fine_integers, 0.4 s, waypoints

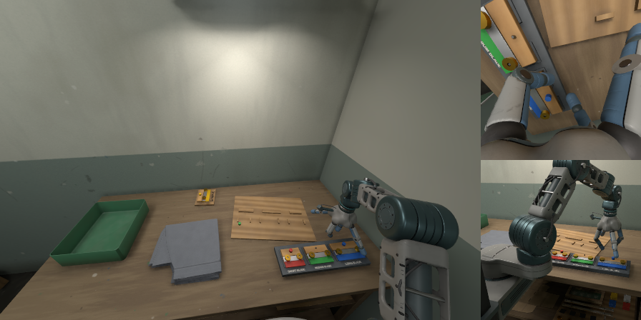R 445 -348 81, 0 0 -100, 40 -91 0, 36, tips 0 -27 157, 123 0 139, 0 27 157, -124 0 138. Base. Camera 29 152 769, 85 -10 -52, -12 -99 0
44498,-34782,8096,-30738,-6490,-56,3595,0,-2746,15725,12349,0,13865,0,2750,15740,-12399,0,13817,0,0,0

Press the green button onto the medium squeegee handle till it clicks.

51870,-29721,7861,-26741,-16437,-26,3640,0,-2710,15763,12406,0,13818,0,2794,15750,-12412,0,13815,1,0,4
